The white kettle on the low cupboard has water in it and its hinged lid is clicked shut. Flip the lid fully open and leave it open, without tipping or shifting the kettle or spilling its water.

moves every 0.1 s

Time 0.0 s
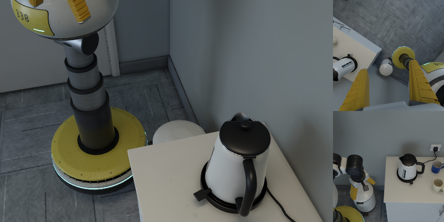C547 R439606423500600500414500551111e414478504

R500500500500500500494
R509501497500499500500
R522503493499497500484
R535506488499495500500
R544507484499494500474
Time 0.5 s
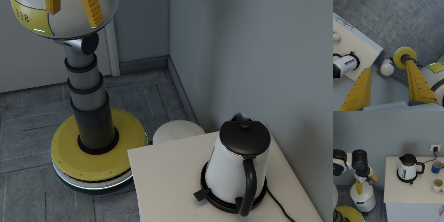C547 R450608420499600499411500546088e417479498

R548507482498493500500
R549508482498493500490
R549508483498493500500
R548508483498493499490
R548509482498493499500
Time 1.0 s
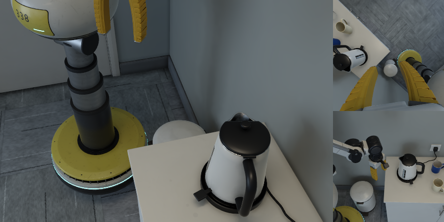C547 R477613410498600495406500534066e429483482

R550510482498493499490
R549510482499493499500
R548511482499493499489
R548512482498493500500
R548512482498493500496
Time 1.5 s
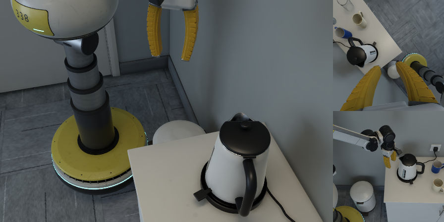C547 R504619401498600492402500521043e446492470

R547513483498493499500
R546515482498493499500
R546517481498493499500
R547519481498493499500
R545521482497493500500
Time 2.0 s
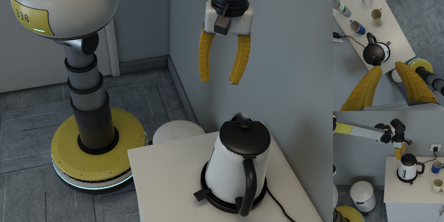C547 R530628391499599489400500508042e462506460

R541524483497493500500
R535528484498494499500
R526529486498494499500
R515523491
R506515496499498499500
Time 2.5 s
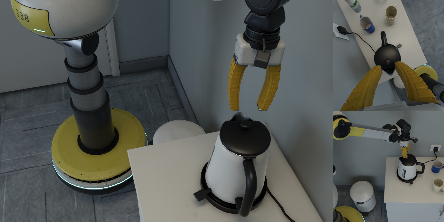C547 R544642384500599486400499499042e474523454

R501508498
R500504498
hold
hold
R499501500
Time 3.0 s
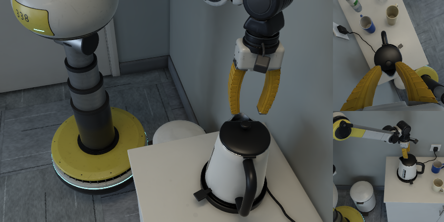C547 R544643384500599486400500498042e474525453

R500508499
R501515498
R501520497
R500521497
R500518498
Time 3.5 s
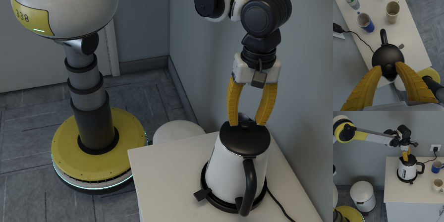C547 R545653383500599486400500498042e477530451

R500514499
R500509499
R500505499
hold
R500501500
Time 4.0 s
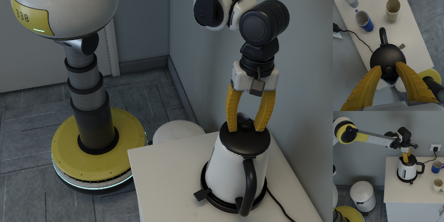C547 R545656382500599486400500498042e478534450

R500500500500500500469
hold
hold
hold
hold
hold
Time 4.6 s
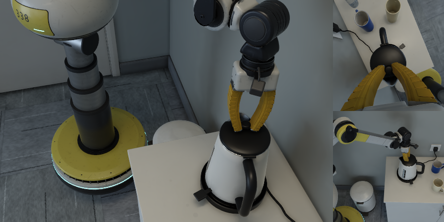C547 R545656382500599486400500498019e478534450

hold
R500497499501500500492
R500493497
R500489494502500500500
R500485491502500500500
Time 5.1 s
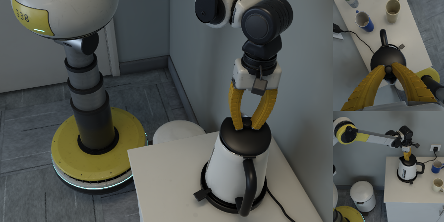C547 R545652381500599489400500498018e477533449

R500483487503500500504
R500483483503500500500
R500484479503500500504
R500487477503500500500
R500491477503500500500
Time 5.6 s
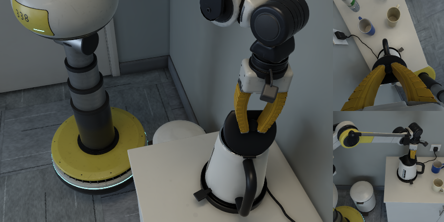C547 R545644371500600496400500498017e474536445

R500495477502500500500
R500498479502500500506
R500500482501500500500
R500501487500500500500
R500501492500500500500
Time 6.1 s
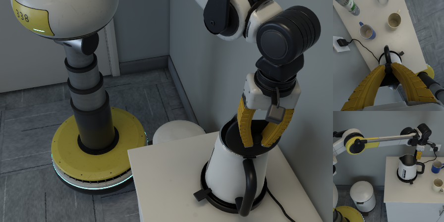C547 R545643361500600500400500499016e474546439

hold
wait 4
R500500500500500500521
hold
hold
hold
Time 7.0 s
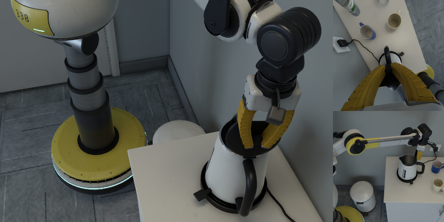C547 R545643361500600500400500499015e474547439

hold
hold
hold
hold
R500497499500500500518
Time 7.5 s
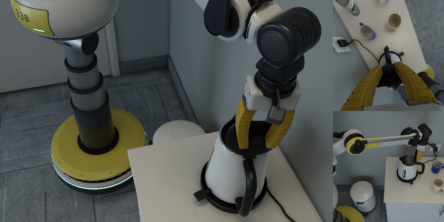C547 R545643361500600500400500499037e474547439

R500492497
R500483497500500500523
R500474498
R500465502500500500524
R500460506
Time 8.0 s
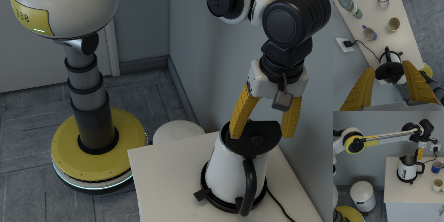C547 R545632360500600500400500499091e473542440

R500459512500500500520
R500461518
R500467519
R500478515
R500489508
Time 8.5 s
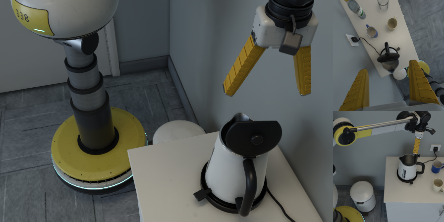C547 R545613368500600500400500498111e470527447

hold
hold
R500500500
hold
hold
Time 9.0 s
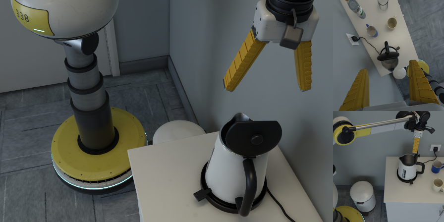C547 R545612369500600500400500498111e470526447

hold
hold
hold
hold
hold
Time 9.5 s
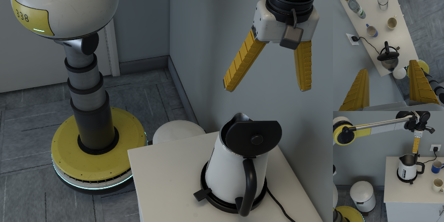C547 R545612369500600500400500498111e470526447

done
